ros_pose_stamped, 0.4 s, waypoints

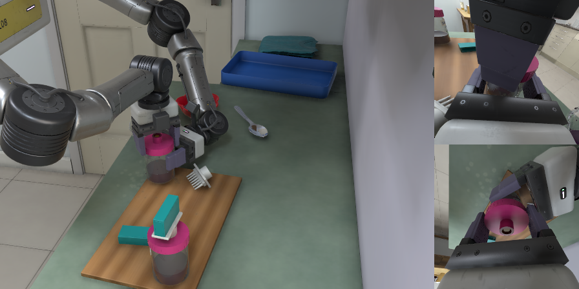R 431 -93 107, 0 1 -100, 78 62 1, 71. L 433 -90 70, -53 -85 0, -85 53 1, 65. Base. Camera 745 -1005 690, -16 84 -53, 98 18 -1
right_pose: {position: {x: 0.4311, y: -0.0926, z: 0.1067}, orientation: {x: 0.435, y: 0.900, z: 0.005, w: 0.000}}
right_gripper: {position: 0.0714}
left_pose: {position: {x: 0.4334, y: -0.0898, z: 0.0701}, orientation: {x: 0.348, y: -0.617, z: 0.339, w: 0.620}}
left_gripper: {position: 0.0652}
base: {forward: 0.0000, left: 0.0000, turn_left: 0.000}

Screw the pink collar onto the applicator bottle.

right_pose: {position: {x: 0.4311, y: -0.0926, z: 0.1067}, orientation: {x: 0.431, y: 0.902, z: 0.005, w: 0.000}}
right_gripper: {position: 0.0814}
left_pose: {position: {x: 0.4338, y: -0.0885, z: 0.0701}, orientation: {x: 0.348, y: -0.616, z: 0.338, w: 0.620}}
left_gripper: {position: 0.0832}
base: {forward: 0.0002, left: 0.0000, turn_left: 0.000}
